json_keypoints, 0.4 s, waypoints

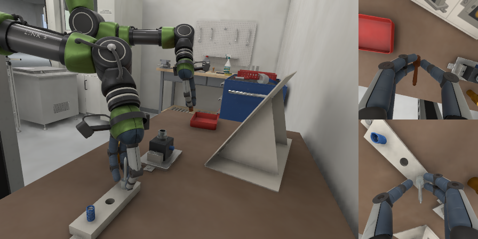R 549 -105 41, 0 0 -100, -79 62 0, 21, tips 0 -19 145, 12 19 146, -12 19 146. L 577 290 126, 23 4 -97, 13 -99 -1, 6, tips 0 12 145, 12 -11 146, -12 -12 147. Base. Camera 747 -446 296, -26 92 -30, 95 29 8
{"right": {"points": [549.3, -105.0, 161.4, 565.7, -118.1, 41.5, 533.3, -92.6, 41.4], "thumb": [0.0, -19.5, 144.8], "index": [11.5, 18.9, 146.5], "middle": [-11.5, 18.7, 146.4]}, "left": {"points": [548.8, 285.4, 242.6, 578.4, 277.2, 125.9, 575.0, 303.1, 126.1], "thumb": [0.0, 12.0, 145.0], "index": [11.5, -10.7, 146.4], "middle": [-11.5, -11.7, 146.6]}, "base": [0.0, 0.0, 0.000]}

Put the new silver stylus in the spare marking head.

{"right": {"points": [549.0, -104.6, 159.9, 566.3, -118.3, 40.0, 532.5, -91.8, 39.8], "thumb": [0.0, -20.6, 145.0], "index": [11.5, 19.0, 147.1], "middle": [-11.5, 18.7, 147.1]}, "left": {"points": [543.5, 449.7, 216.4, 594.9, 452.4, 107.5, 589.8, 471.8, 107.4], "thumb": [0.0, 7.8, 143.6], "index": [11.5, -5.9, 144.4], "middle": [-11.5, -6.5, 144.6]}, "base": [0.1, 0.2, 0.000]}
